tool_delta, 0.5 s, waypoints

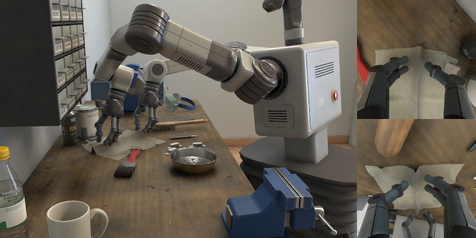R -140 412 1337, -22 94 -26, 77 0 -64, 33, tips 0 -25 145, 12 24 147, -12 24 147. L -261 411 1191, -26 91 -31, -77 0 64, 32, tips 0 25 145, 12 -24 146, -12 -24 147. Camera 453, 0 27 96, 100 -1 0

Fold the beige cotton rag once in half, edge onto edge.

R506500521488502503501t500500500i500500500m500501500 L492499521510484502501t500500500i500499501m500500500
